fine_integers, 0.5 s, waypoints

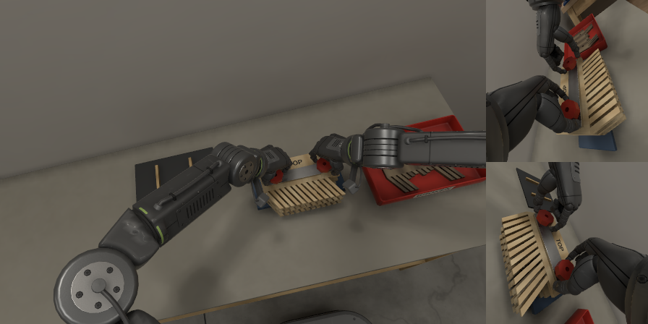R 552 -62 118, -2 -2 -100, 80 59 -3, 26, tips 13 13 104, 13 66 105, 6 37 55, -8 36 49, -19 34 45. L 555 55 118, 0 2 -100, -44 90 2, 26, tips 12 -12 105, 13 -66 105, 5 -37 57, -8 -34 50, -18 -34 45. Base. Camera 268 114 814, 44 2 -90, -19 -97 -11
55236,-6231,11849,-14098,-27984,431,2601,1312,1286,10448,1297,6591,10522,557,3703,5466,-848,3581,4902,-1867,3383,4462,55469,5472,11752,7072,-30602,-296,2633,1197,-1227,10457,1263,-6553,10537,549,-3687,5698,-803,-3439,4964,-1794,-3386,4544,0,0,0

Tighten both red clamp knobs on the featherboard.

55385,-6371,11970,-3242,-31208,83,2635,1320,1249,10448,1304,6549,10521,555,3653,5700,-848,3482,5002,-1743,3438,4508,55413,5492,11881,17237,-26184,-20,2702,1229,-1256,10458,1265,-6568,10536,549,-3689,6135,-802,-3340,5525,-1799,-3295,4904,4,5,3
